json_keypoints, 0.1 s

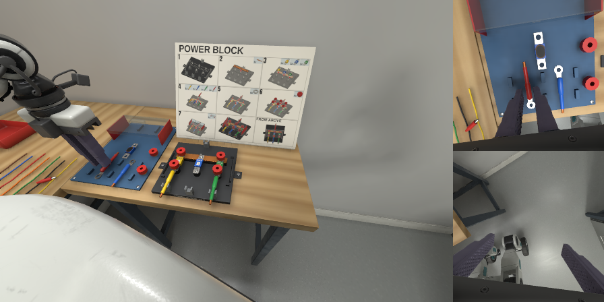R 331 -328 186, 0 0 -100, -36 -93 0, 128. L 244 479 38, 0 0 -100, 28 -96 0, 20. Base. Camera 143 34 364, 63 30 -71, 43 -90 0
{"right": {"points": [331.0, -328.0, 305.6, 358.1, -259.0, 185.7, 304.2, -396.9, 185.5]}, "left": {"points": [244.6, 479.4, 157.6, 250.1, 460.2, 37.6, 238.9, 498.3, 37.6]}, "base": [0.0, 0.0, 0.000]}

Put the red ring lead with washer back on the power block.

{"right": {"points": [331.2, -328.1, 305.7, 358.3, -259.1, 185.8, 304.4, -397.0, 185.7]}, "left": {"points": [244.9, 479.1, 143.5, 250.5, 459.9, 23.6, 239.2, 497.9, 23.5]}, "base": [-0.2, 0.0, 0.000]}
